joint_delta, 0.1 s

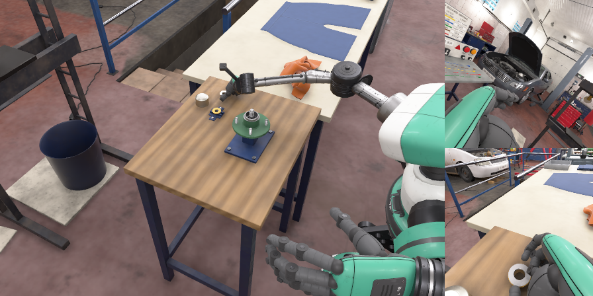R joints 111 48 -102 63 47 -71 133, 748 -483 861, 59 -5 -81, -8 -100 0, 26, tips 16 19 107, 16 76 108, 6 43 74, -10 40 66, -21 39 59. L joints 67 77 28 114 82 -88 91, 401 382 1322, 73 -64 -25, -68 -71 -17, 96, tips 15 12 123, 21 -106 124, 4 -106 125, -13 -107 122, -28 -104 102. Torso joints 131. Base. Camera 440 675 1763, 19 -68 -71, -97 -25 -1

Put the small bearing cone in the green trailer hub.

R491491501484499509501502t501499499i500502500m500500501r500500501l500500501
